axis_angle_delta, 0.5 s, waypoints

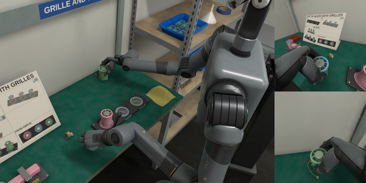R 681 -426 57, 46 38 -80, 64 -77 0, 47, tips 16 15 124, 26 78 125, 6 79 124, -13 40 59. L 519 129 116, 22 -49 -85, -92 -40 0, 47, tips 17 -17 124, 26 -79 125, 6 -81 124, -14 -43 56. Camera 221 815 1042, 14 -75 -65, -96 -27 10

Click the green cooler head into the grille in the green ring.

right position: -6.8 3.0 4.9; rotation: 0.07 0.02 1.00 3.0; gripper: 3.3; thumb: 0.4 3.6 -1.0; index: -0.2 -2.1 -0.4; middle: 0.0 -1.8 -0.5; ring: 0.0 0.1 -0.3
left position: 0.0 0.0 0.0; gripper: 3.2; thumb: 0.5 -3.6 -1.1; index: -0.2 2.0 -0.4; middle: 0.0 1.7 -0.4; ring: 0.0 0.0 0.0
